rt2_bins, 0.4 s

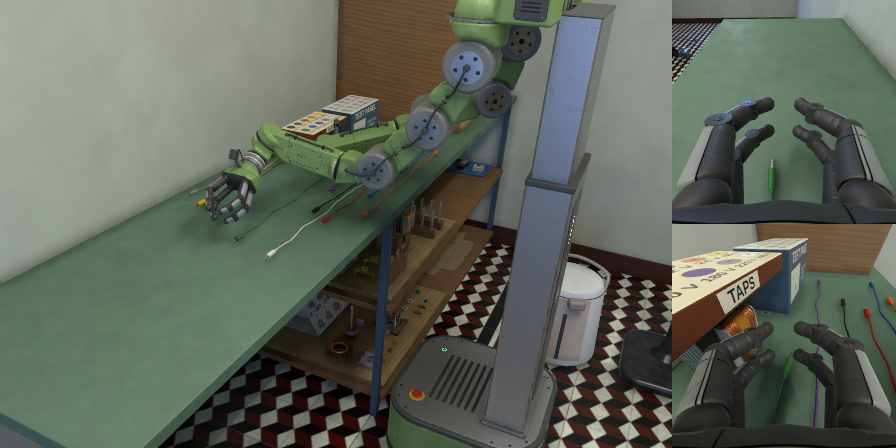R 580 -163 70, 29 -91 -29, -95 -31 0, 22, tips 18 -19 147, 18 19 146, -18 19 146, -18 -19 146. L 586 467 92, 1 88 -48, 100 -3 -3, 21, tips 18 19 147, 18 -19 146, -18 -19 147, -18 19 147. Base. Camera -280 1553 742, 40 -80 -44, -89 -46 3

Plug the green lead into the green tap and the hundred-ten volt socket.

0 128 127 116 128 128 127 210 128 128 128 128 128 128 128 128 128 128 128 128 128 128 128 128 128 128 212 128 128 128 128 128 128 128 128 128 128 128 128 128 128 128
